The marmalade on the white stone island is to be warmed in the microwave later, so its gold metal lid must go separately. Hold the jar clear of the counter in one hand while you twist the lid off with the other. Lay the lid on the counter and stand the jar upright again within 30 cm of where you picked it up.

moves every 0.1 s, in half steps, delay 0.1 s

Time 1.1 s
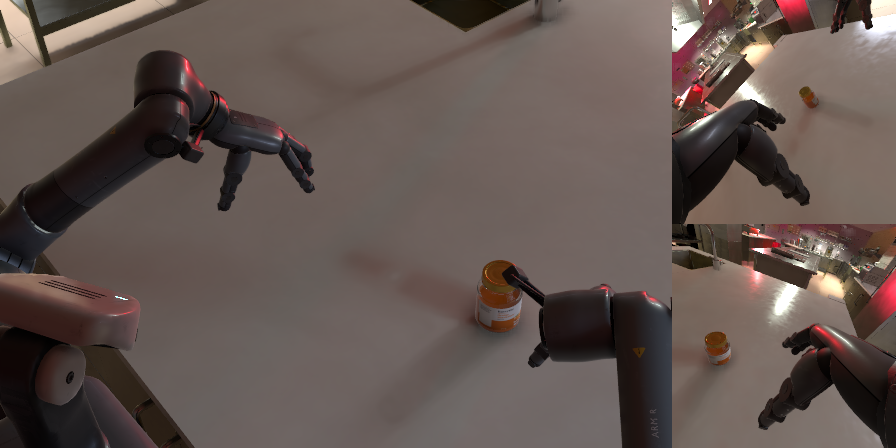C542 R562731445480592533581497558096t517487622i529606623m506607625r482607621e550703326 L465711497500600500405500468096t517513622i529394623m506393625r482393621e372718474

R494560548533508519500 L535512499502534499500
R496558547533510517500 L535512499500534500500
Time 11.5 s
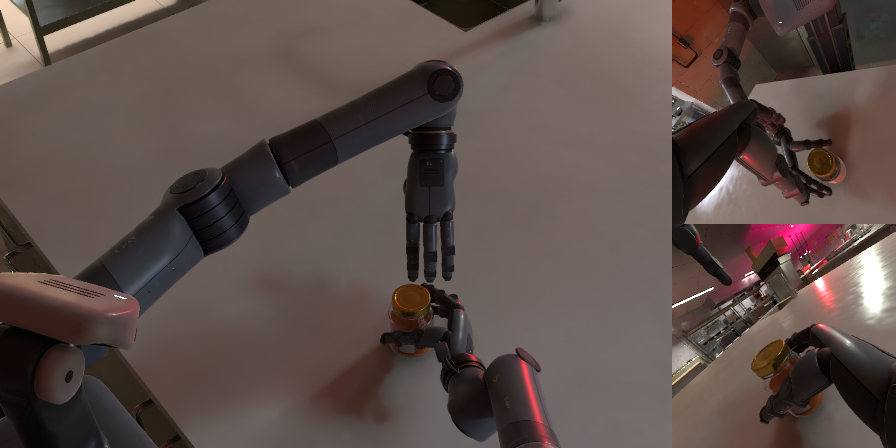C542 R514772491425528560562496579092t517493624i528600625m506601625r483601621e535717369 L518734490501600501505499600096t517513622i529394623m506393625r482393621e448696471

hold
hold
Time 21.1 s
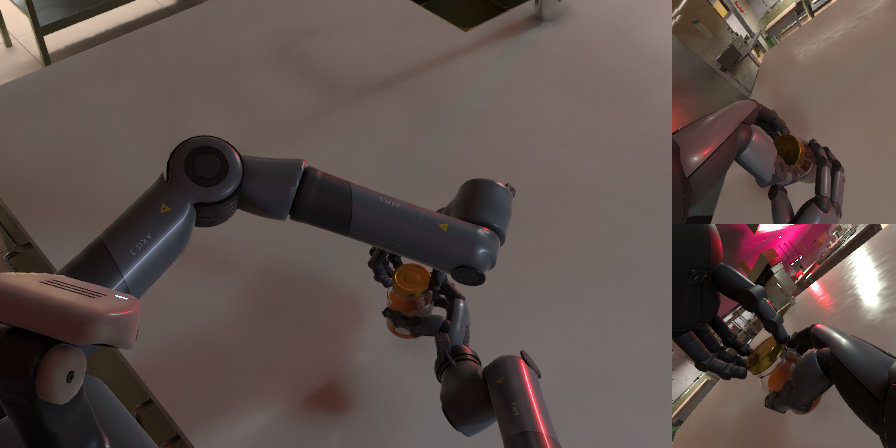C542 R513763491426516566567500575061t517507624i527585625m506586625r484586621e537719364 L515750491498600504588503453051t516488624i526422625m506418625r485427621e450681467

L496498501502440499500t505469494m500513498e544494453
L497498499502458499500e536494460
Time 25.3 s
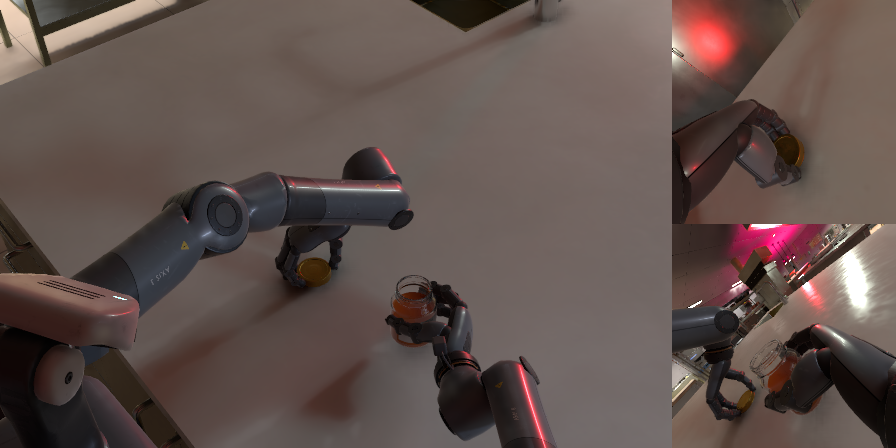C542 R515767491430522568570502572061t517507624i527585625m506586625r484586621e537720363 L475784531500600499598500517051t517488623i526422625m506418625r485427621e447701472

L498500501
hold
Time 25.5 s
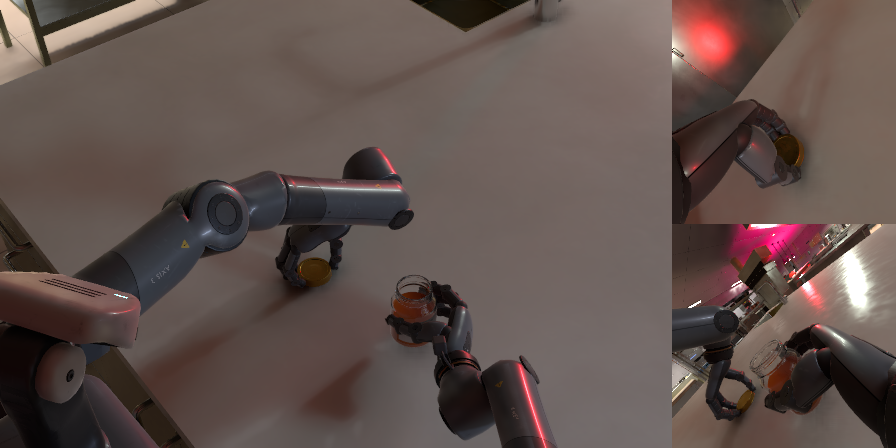C542 R515768491430522568570502572061t517507624i527585625m506586625r484586621e537720363 L475785531500600499598500517051t517488623i526422625m506418625r485427621e447701472

hold
R500500500 Lt502484498i499508499m500507499
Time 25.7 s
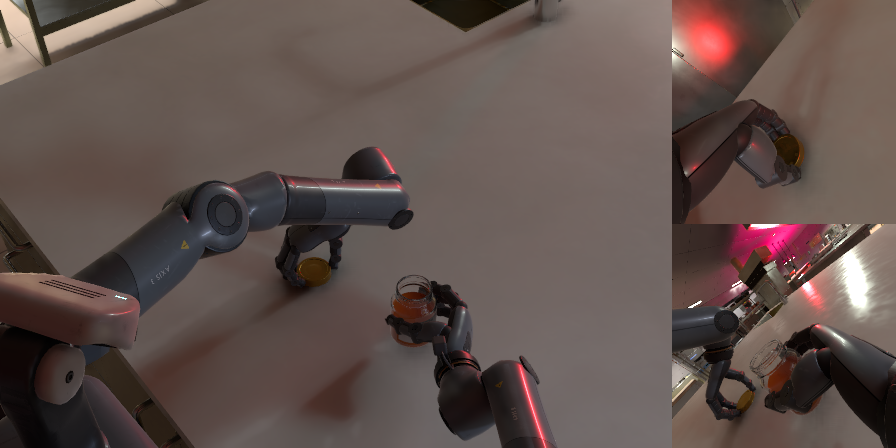C542 R515767491430522568570502572061t517507624i527585625m506586625r484586621e537720363 L475784531500600499598500517051t517488623i526422625m506418625r485427621e447701472

R500504500 Lt499500500i500501500m500501500
R499508498 Lt500501500i500499500m500499500r500499500
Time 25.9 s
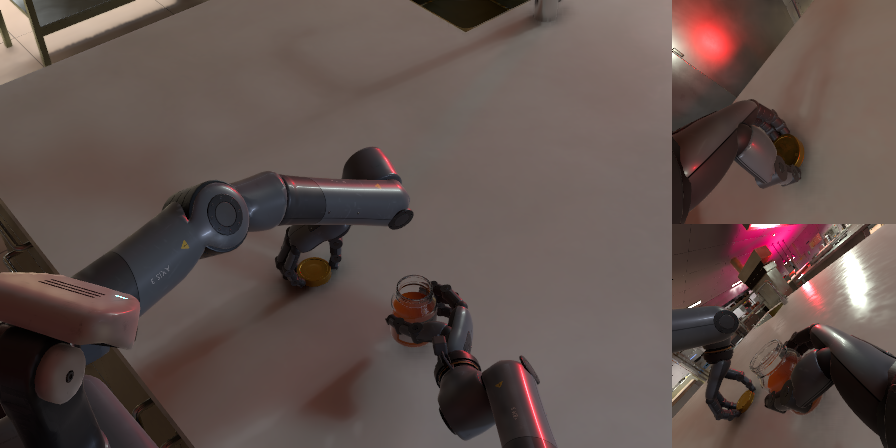C542 R515768491430522568570502572061t517507624i527585625m506586625r484586621e537720364 L475785531500600499598500517052t517488623i526421625m506418625r485427621e447701472

R499510498 L500498500t500501500i500498500m500498500r500498500
R499510498t501531495i500485499r500495499 Lt500501500i500498500m500498500r500497500
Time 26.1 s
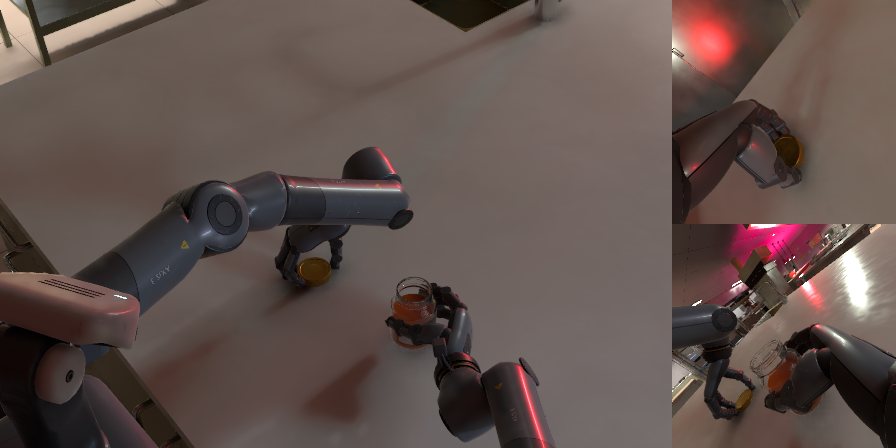C542 R515769491430522568570502572061t517507624i527585625m506586625r484586621e537721364 L475785531500600499598500517055t516490623i527420625m506417625r485427621e447701472

R499510498 L499496498t500502500i500497500m500497500r500496500
R499510498 L499486498t501508500i501492500m500492500r499487500
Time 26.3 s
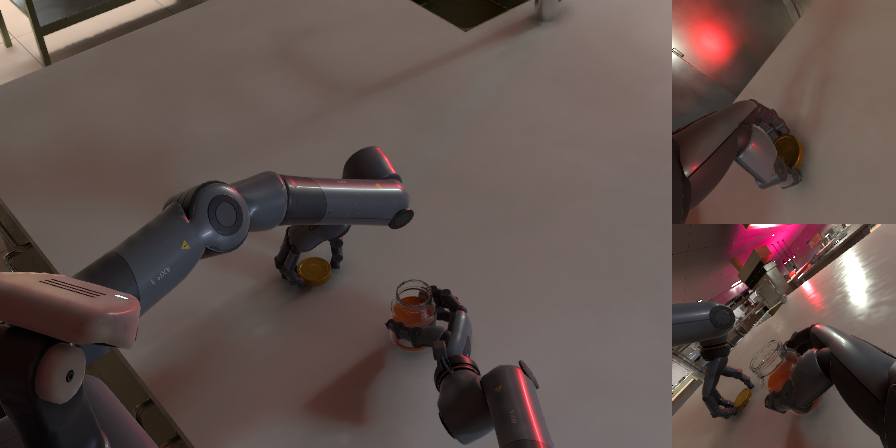C542 R515771491430522568570502572061t516507624i527585625m506586625r484586621e536722364 L475784531500600499598500517057t516491623i527419625m506415625r485424621e447701472

R499508498 L497472499t501511500i501487500m500488500r499485501
R498504501 L496454499m500491499r499485500
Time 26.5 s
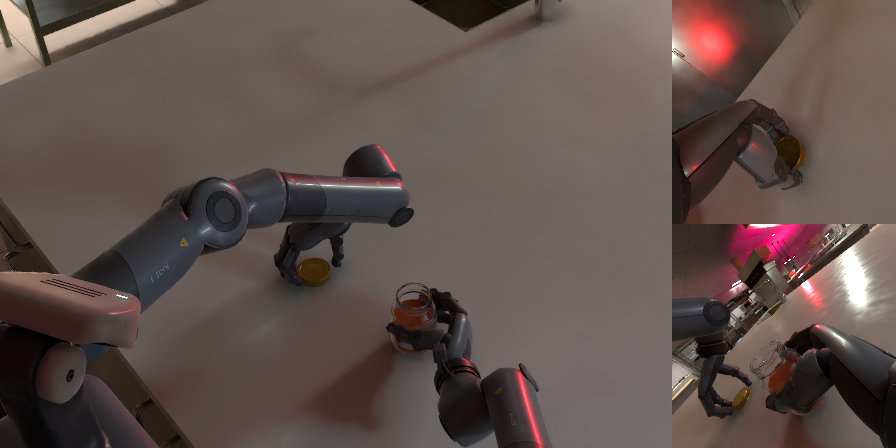C542 R515772491430522568570502572061t516507624i527585625m506586625r484586621e536723364 L475782531500600499598500517070t517497624i527412625m506409625r484415622e446698472

R498504501 L494438502t500504500m500497499r499491499
R499502498 L490422507
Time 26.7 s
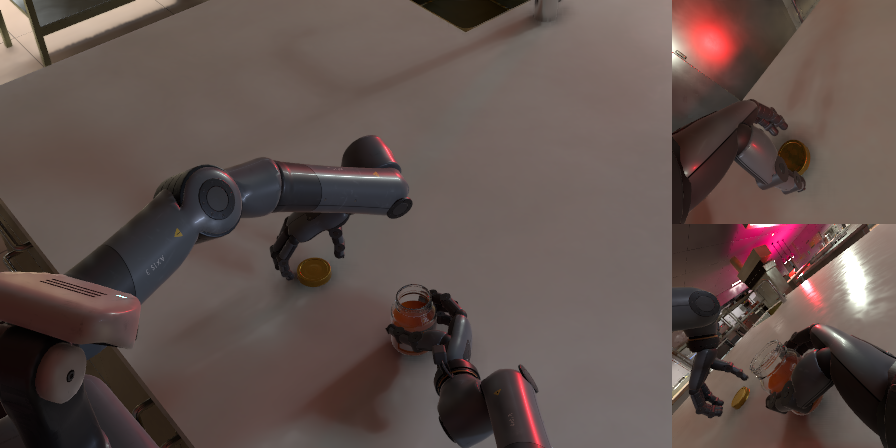C542 R515772491430522568570502572061t516507624i527585625m506586625r484586621e535723365 L475777531500600500598500517078t517501624i528407625m506405625r483409622e445695473

R501502497t504531495i500486499 L485414513
R499502498 L482422516e482456502
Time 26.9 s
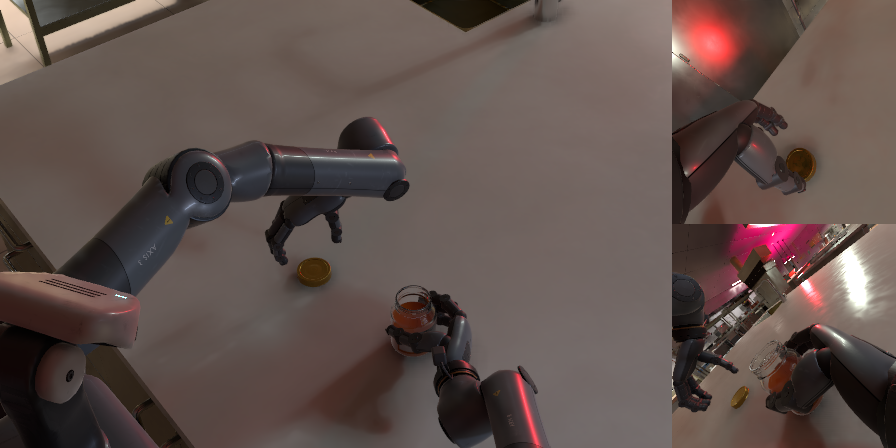C542 R515773491430522568570502572061t516507624i527585625m506586625r484586621e535723365 L474768533500600500598500517079t517501624i528406625m506406624r483406621e443690474

L482436516e489466497
R499500498 L485454513
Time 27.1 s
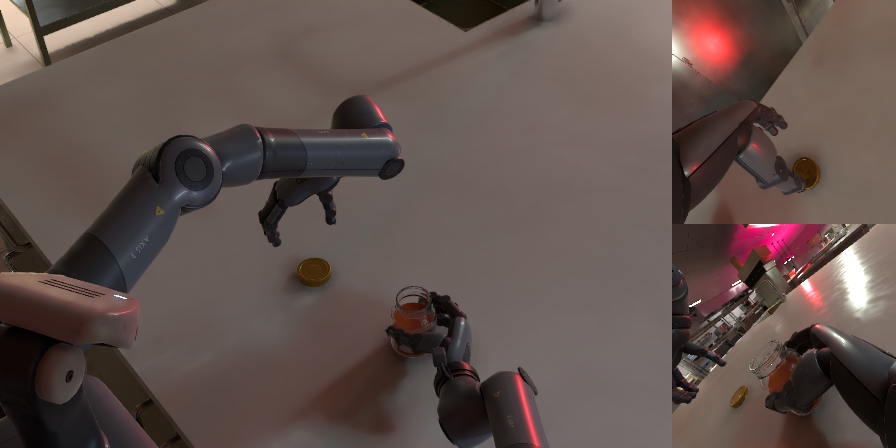C542 R514774491430522568570502572062t516507624i527585625m506586625r484586621e535723365 L472760535500600500598500517078t517501624i528406625m506406624r483406621e441685474

R500500500 L488470510
R500500500 L495484504
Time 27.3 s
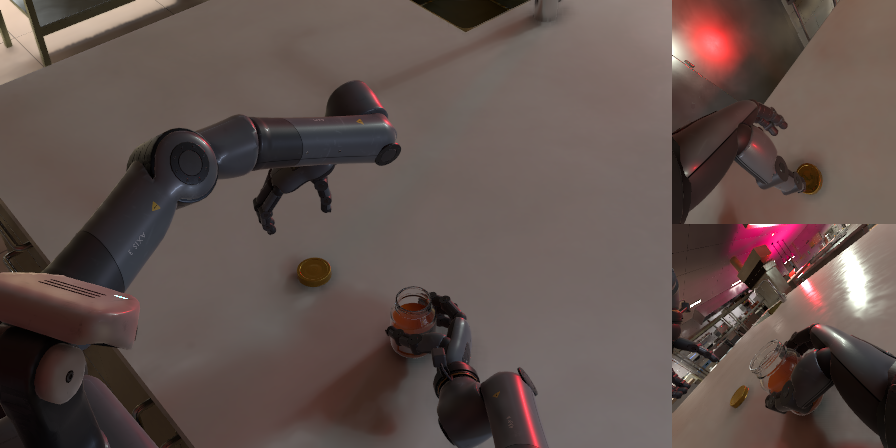C542 R515774491430522568570502572062t516507624i527585625m506586625r484586621e535723365 L470756536500600499598500517078t517501624i528406625m506406624r483406621e440682474

hold
hold
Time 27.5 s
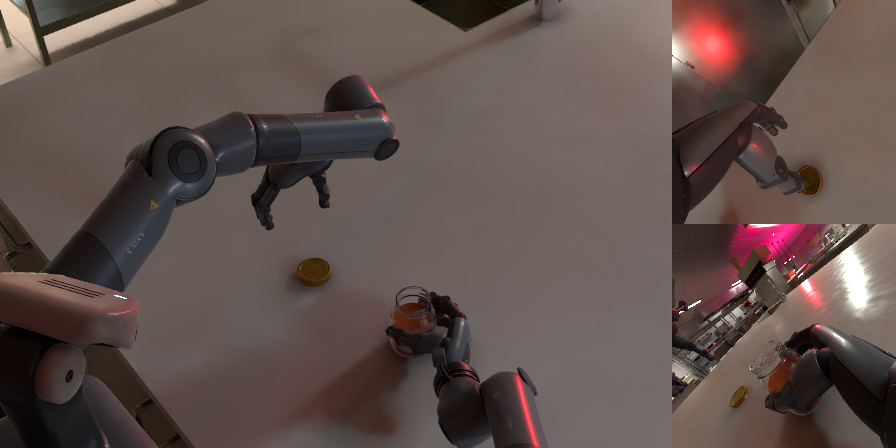C542 R514774491430522568570502572062t517507624i527585625m506586625r484586621e535724365 L470754536500600499598500517078t517501624i528406625m506406624r483406621e439681474

hold
hold
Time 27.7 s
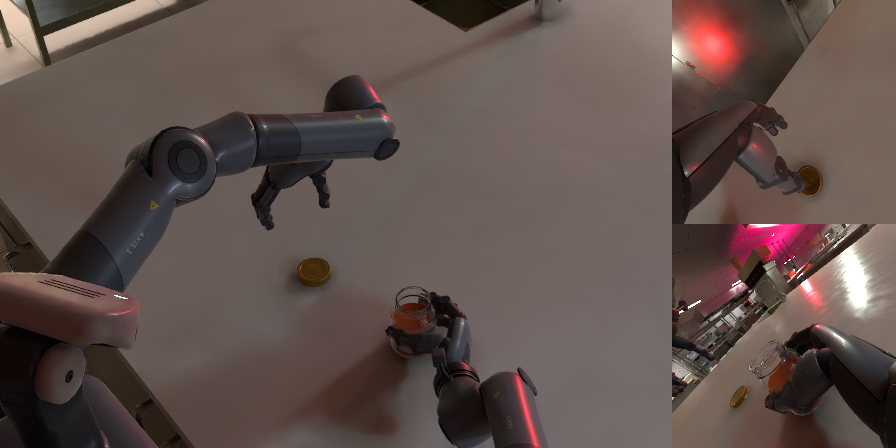C542 R515774491430522568570501572062t517507624i527585625m506586625r484586621e535724365 L470754536500600499598500517078t517501624i528406625m506406624r483406621e439681474

hold
L498500501
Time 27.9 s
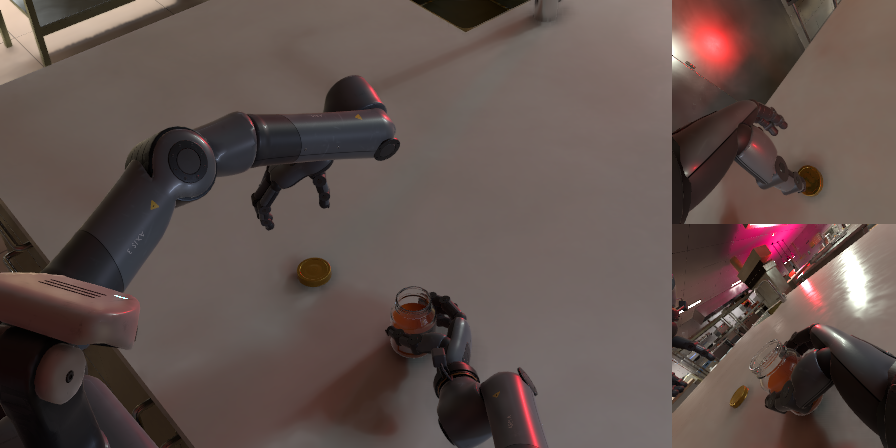C542 R515774491430522568570502572062t517507624i527585625m506586625r484586621e535724365 L470754536500600499598500517078t517501624i528406625m506406624r483406621e439681474

hold
L500500500
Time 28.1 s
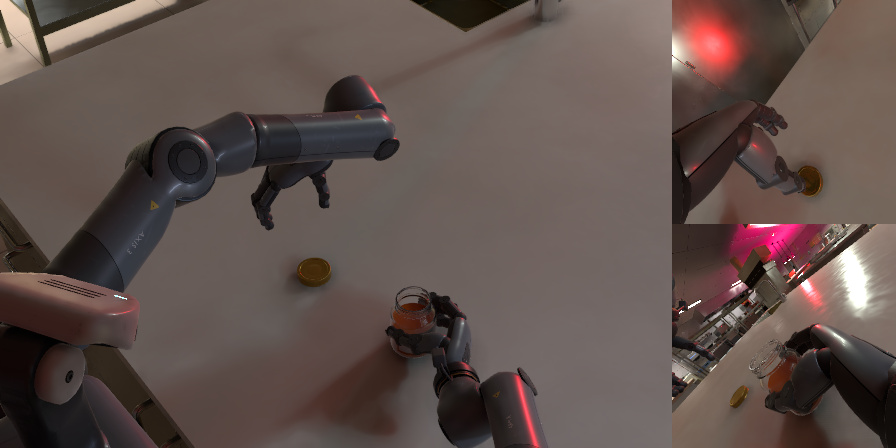C542 R515774491430522568570501572062t517507624i527585625m506586625r484586621e535724365 L470754536500600499598500517078t517501624i528406625m506406624r483406621e439681474

hold
hold
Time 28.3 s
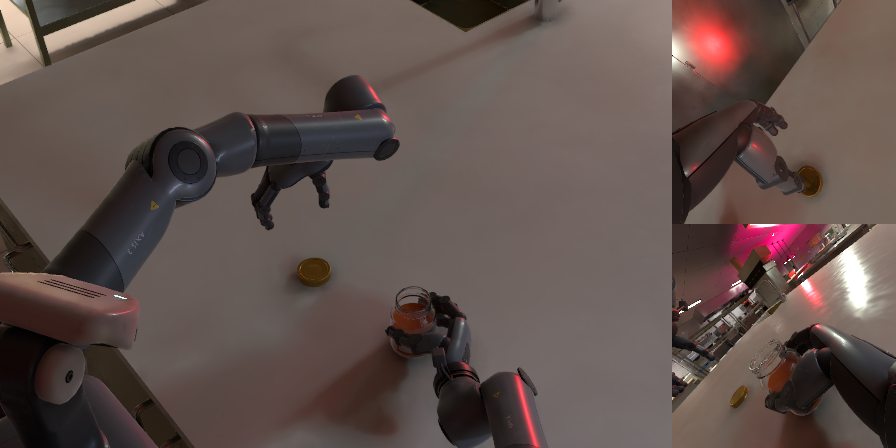C542 R515774491430522568570501572062t517507624i527585625m506586625r484586621e535724365 L470754537500600500598500517078t517501624i528406625m506406624r483406621e439681474

R499500498t503524498i500489500m499491499r500496500
Rt501508500i500496500m500497500r500499500
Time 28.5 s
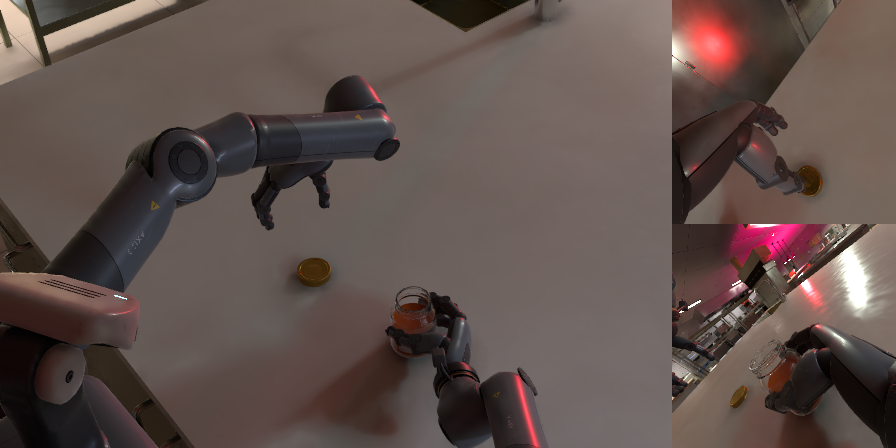C542 R515774491430522568570501572062t517507624i527585625m506586625r484586621e535724365 L470754536500600499598500517078t517501624i528406625m506406624r483406621e439682474

Rt500499500i500501500m500501500r500501500
Ri500501500r500502500
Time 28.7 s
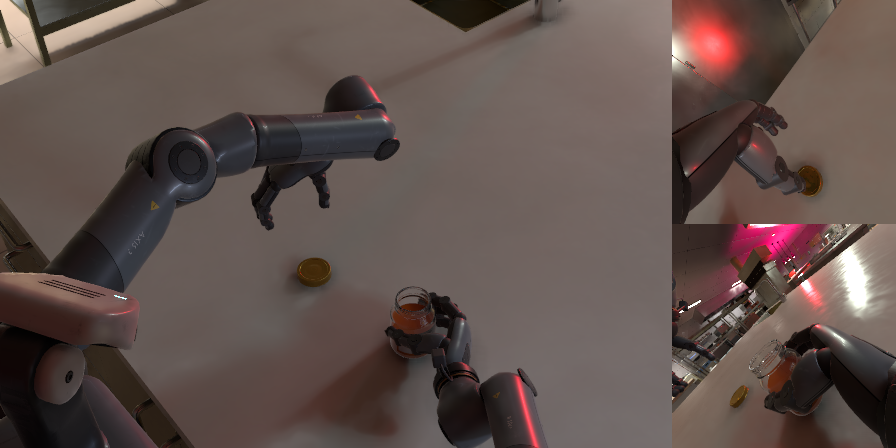C542 R514774491430522568570501572064t517505624i527585625m506586625r484586621e535724365 L470754536500600500598500517078t517501624i528406625m506406624r483406621e439682474

Rt500499500i500502500m500502500r500502500
Rt500499500i500503500m500503500r500503500
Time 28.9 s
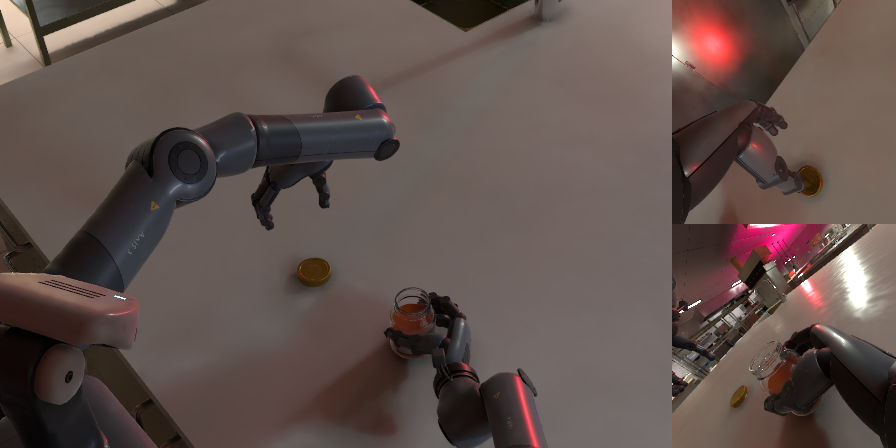C542 R514774491430522568570501572066t516504623i527586625m506587625r484587621e535724365 L470754536500600500598500517078t517501624i528406625m506406624r483406621e439682474

Rt500495500i501506500m500506500r500506500
Rt501490500i501510500m500511500r499510500
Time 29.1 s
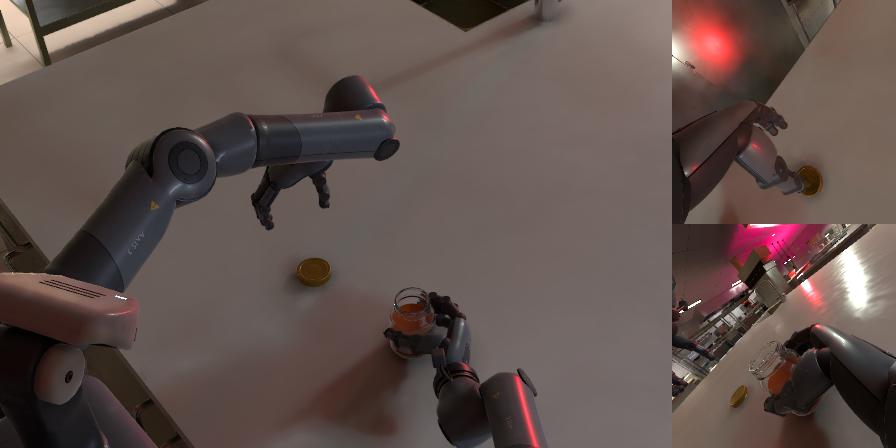C542 R514774491430522568570501572068t516503623i527588625m506589625r484589621e535724365 L470754536500600500598500517078t517501624i528406625m506406624r483406621e439682474

Rt501487499i501511500m500514500r499513500
Rt500491500i501507501m500509500r499508500
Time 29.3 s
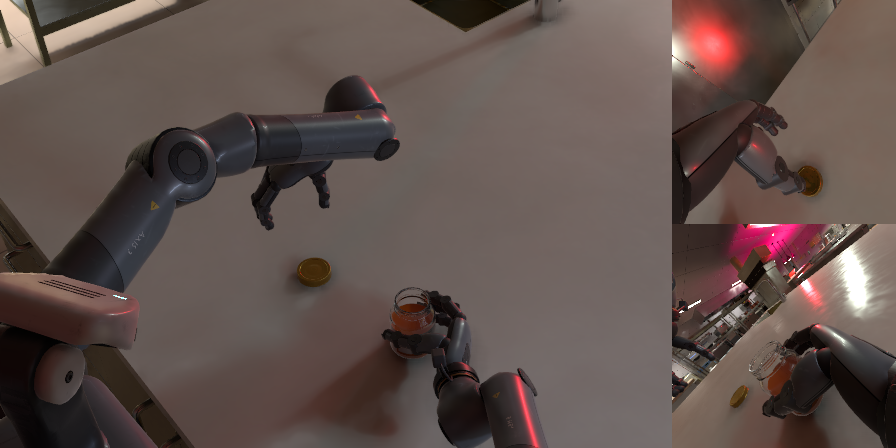C542 R514774491430522568570502572081t517497624i528594625m506596625r483595621e535724365 L470754536500600500598500517078t517501624i528406625m506406624r483406621e439682474

Rt500497500i500505500
Rr500501500
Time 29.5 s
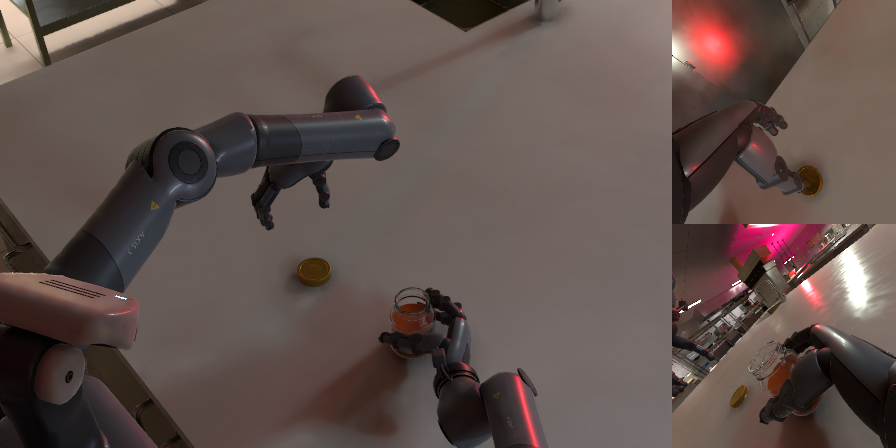C542 R514774491430522568570502572094t517491623i529601625m506602625r483601621e535724365 L470754536500600500598500517078t517501624i528406625m506406624r483406621e439682474

hold
hold
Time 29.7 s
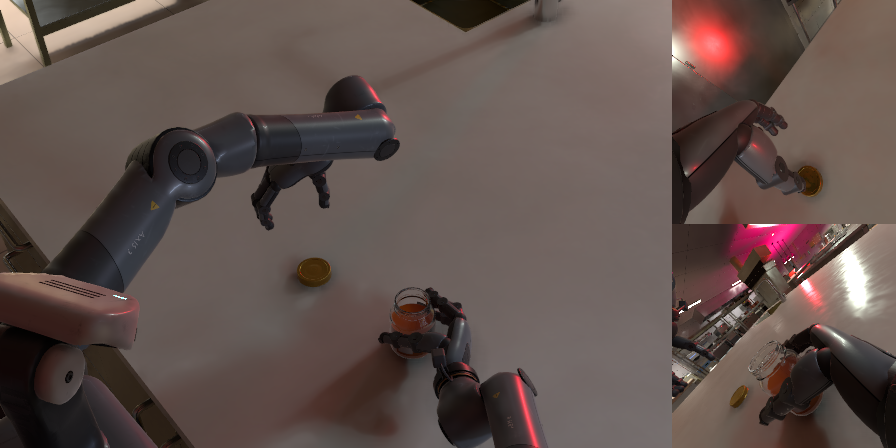C542 R514774491430522568570502572093t517491623i528600626m506602625r482602621e535724365 L470754536500600500598500517078t517501624i528406625m506406624r483406621e439682474

R500498500
hold
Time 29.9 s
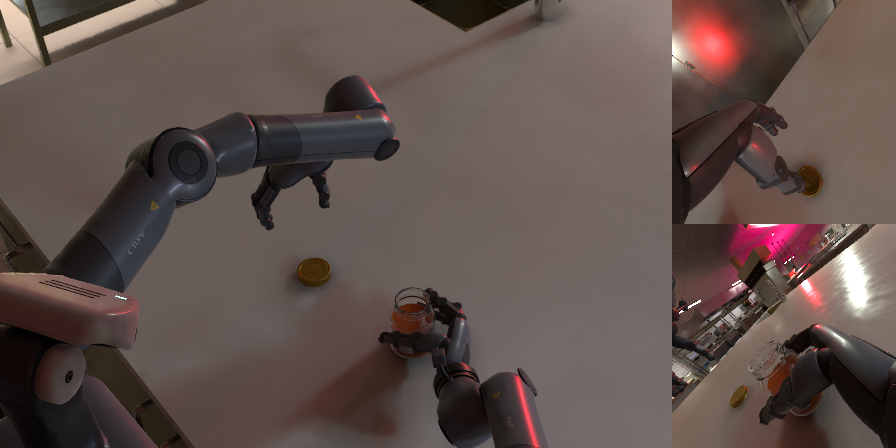C542 R514774491430522568570502572092t517492623i528599626m506602625r482602621e535724365 L470754536500600500598500517078t517501624i528406625m506406624r483406621e439682474

R502498499
R506498494
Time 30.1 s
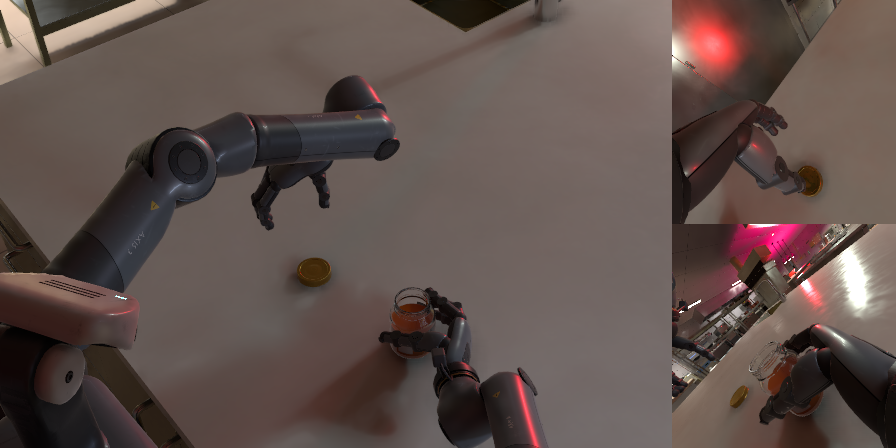C542 R515774491430522568570502572092t517492623i528599626m506602625r482602621e535723365 L470754536500600500598500517078t517501624i528406625m506406624r483406621e439682474

R514496485
R524490476
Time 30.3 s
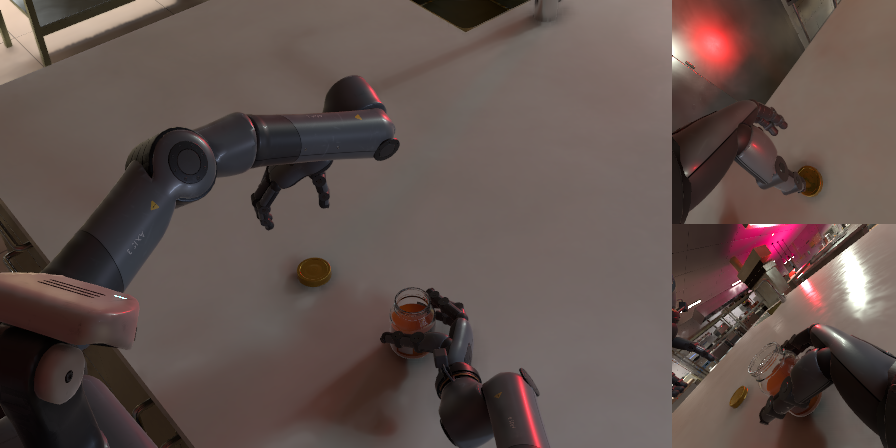C542 R515773490430522568570502572092t517492623i528599626m506602625r482602621e535723365 L470754537500600499598500517078t517501624i528406625m506406624r483406621e439682474

R532486469
R543478457
